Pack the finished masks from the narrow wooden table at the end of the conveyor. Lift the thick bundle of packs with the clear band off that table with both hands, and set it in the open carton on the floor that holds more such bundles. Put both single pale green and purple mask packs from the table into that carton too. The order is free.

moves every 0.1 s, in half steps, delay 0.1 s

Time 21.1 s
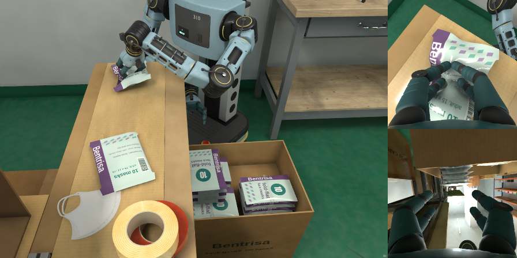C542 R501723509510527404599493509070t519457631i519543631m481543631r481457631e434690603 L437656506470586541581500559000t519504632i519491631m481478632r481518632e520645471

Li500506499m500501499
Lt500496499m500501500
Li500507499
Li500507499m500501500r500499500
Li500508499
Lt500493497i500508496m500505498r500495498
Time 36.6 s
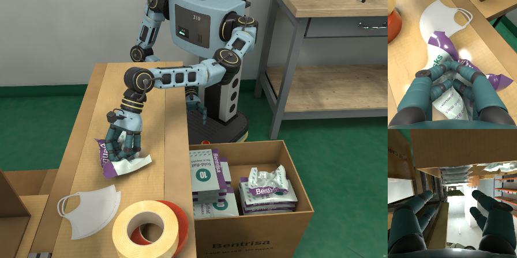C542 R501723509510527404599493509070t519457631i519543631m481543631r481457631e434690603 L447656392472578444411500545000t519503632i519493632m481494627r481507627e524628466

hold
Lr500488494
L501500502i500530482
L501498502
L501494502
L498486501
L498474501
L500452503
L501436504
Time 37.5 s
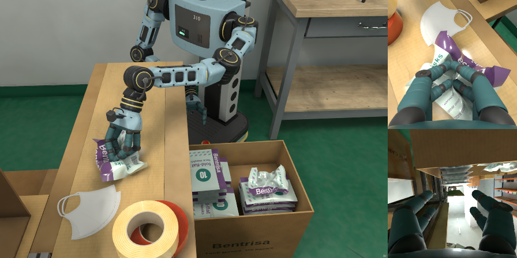C542 R501723508510527404599493509070t519457631i519543631m481543631r481457631e434690603 L447654392472578444411500545000t519503632i519493633m481494627r481508627e523627467

L502426503
L501432502
L500454503
hold
hold
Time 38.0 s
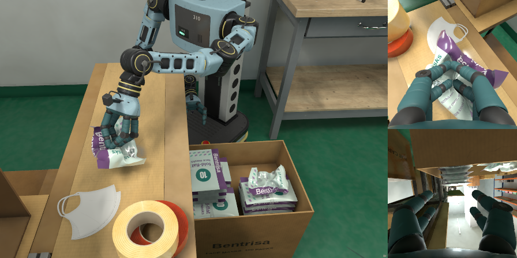C542 R501723509510527404599493509070t519457631i519543631m481543631r481457631e434690603 L447641392472578444411500545000t519503632i519493633m481494627r481508627e520620468

hold
hold
L519480513502504499500
L539464524503508498500
L576458535505520497500e598508465
L606468543507530493500t500481489e629516465
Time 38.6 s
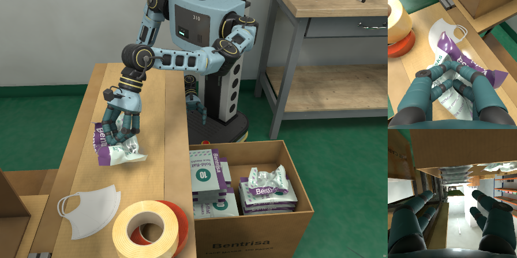C542 R501723508510527404599493509070t519457631i519543631m481543631r481457631e434690603 L449638394471578445411500547000t519503632i519493633m481494627r481508627e523620467

L633484546510538490500e649522471
L644496548512544489500e648522484
L647508546514546488500
L647514546514548488500
L646520544514548488500
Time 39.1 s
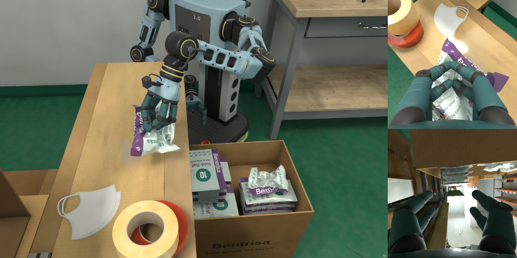C542 R501723508510527404599493509070t519457631i519543631m481543631r481457631e434690603 L475635403463583458427502568000t519503632i519493633m481494627r481508627e553624462

L646526544514548488500
L643532543511548488500
L642538545511548488500
L637546548509548489500
L629556551510548490500
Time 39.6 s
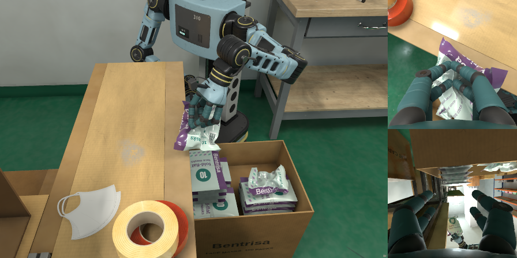C542 R501723508510527404599493509070t519457631i519543631m481543631r481457631e434690603 L508642413459589480457501590000t519503632i519493633m481494627r481508627e584627471

L616572557507548493500
L601588563505546494500
L586602569502544496500
L571610573502542496500e562470571
L561616577500540497500e552478566
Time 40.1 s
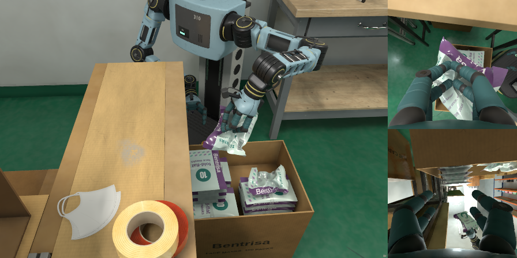C542 R501723508510527404599493509070t519457631i519543631m481543631r481457631e434690603 L529658424460591495486499599000t519503632i519493633m481494627r481508627e599623483

L555618578502540499500
L553620578502540499500
L550620577499540498500
L547620577499538498500
L545620578499538498500
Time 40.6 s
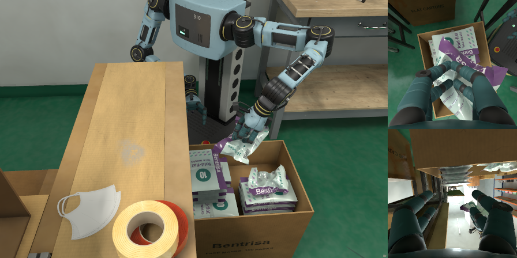C542 R501723508510527404599493509070t519457631i519543631m481543631r481457631e434690603 L540683440461592507516500599000t519503632i519493633m481494627r481508627e608619496

L544620577499538498500
L544620577499536498500
L541622576499536498500
L540622574500536497500
L539624573499536496500
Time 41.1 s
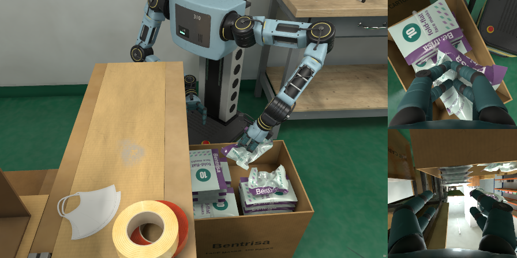C542 R501723509510527404599493509070t519457631i519543631m481543631r481457631e434690603 L550710456464592516542501591000t519503632i519493633m481494627r481508627e609618498

L537626570498534497500
L534628566499532498500
L532630563499530498500
L528634554499526498500
L524638544498522497500
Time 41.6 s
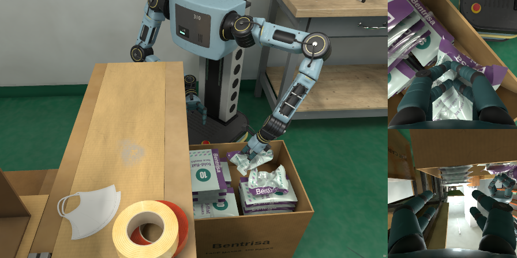C542 R501723509510527404599493509070t519457631i519543631m481543631r481457631e434690603 L557737471470592524563500578000t519503632i519493633m481494627r481508627e605624490

L517636532498514497500
L512626521498510497500
L507602510
L503574505
L501542502
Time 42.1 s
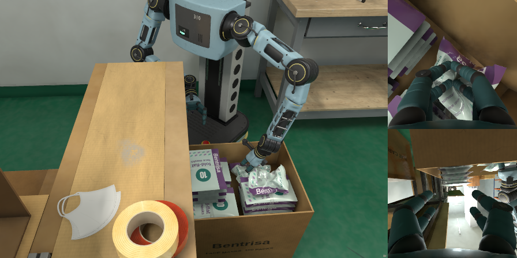C542 R501723508510527404599493509070t519457631i519543631m481543631r481457631e434690603 L561767477474593527571500570000t519503632i519493633m481494627r481508627e591644478

hold
L500504500
hold
hold
hold
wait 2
